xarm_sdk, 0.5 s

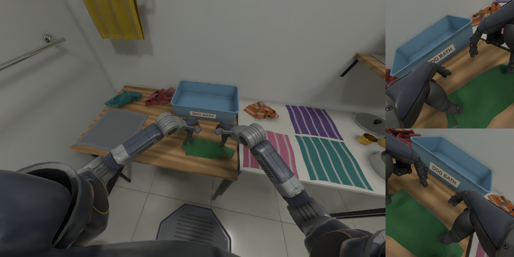R 496 -56 68, 1 23 -97, 98 18 5, 83, tips 15 -2 124, 24 95 126, 7 96 125, -10 40 66, -22 39 59. L 494 73 68, 0 -23 -97, -98 19 -5, 84, tips 15 3 125, 23 -95 127, 6 -97 125, -10 -40 66, -21 -39 60. Base. Head 10 52. Camera 107 13 618, 61 11 -79, 17 -98 0
right.set_servo_cartesian([496.2, -56.3, 68.5, 177.2, -13.1, 100.8])
right.set_gripper_position(734)
right.move_thumb(14.5, -2.2, 124.2)
right.move_index(23.7, 95.5, 125.8)
right.move_middle(6.8, 95.8, 125.2)
right.move_ring(-9.6, 40.2, 65.7)
right.move_little(-21.6, 39.2, 59.3)
left.set_servo_cartesian([494.2, 72.5, 67.8, -177.1, -13.0, -101.7])
left.set_gripper_position(744)
left.move_thumb(15.2, 2.8, 125.0)
left.move_index(23.1, -95.2, 127.3)
left.move_middle(6.3, -97.2, 125.2)
left.move_ring(-9.6, -40.2, 65.9)
left.move_little(-21.2, -39.0, 59.6)
base.move(0.0, 0.0, 0.0)
head.move(10.1, 51.9)

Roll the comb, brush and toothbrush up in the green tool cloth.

right.set_servo_cartesian([498.2, -50.5, 47.3, 177.4, -15.1, 94.6])
right.set_gripper_position(741)
right.move_thumb(14.6, -2.2, 124.2)
right.move_index(23.7, 95.0, 125.8)
right.move_middle(6.7, 96.0, 125.2)
right.move_ring(-9.6, 39.4, 64.9)
right.move_little(-21.4, 39.1, 59.3)
left.set_servo_cartesian([496.7, 69.7, 48.1, -177.4, -14.7, -95.9])
left.set_gripper_position(722)
left.move_thumb(15.2, 1.1, 124.8)
left.move_index(23.8, -101.2, 125.4)
left.move_middle(6.3, -95.1, 125.3)
left.move_ring(-9.6, -40.1, 66.0)
left.move_little(-21.1, -38.9, 59.9)
base.move(0.1, 0.1, 0.0)
head.move(10.2, 51.8)
